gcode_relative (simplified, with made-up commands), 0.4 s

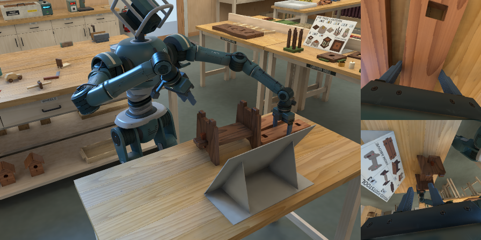R 474 -136 1232, 0 56 -83, -100 1 0, 38. L 555 464 869, 0 1 -100, 96 -29 0, 88. Base. Camera 1246 -897 1726, -65 60 -47, 70 72 -4

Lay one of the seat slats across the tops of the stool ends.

T2 G91 G1 X13.5 Y39.3 Z49.5 A0.0 B0.0 C0.0 S77.7
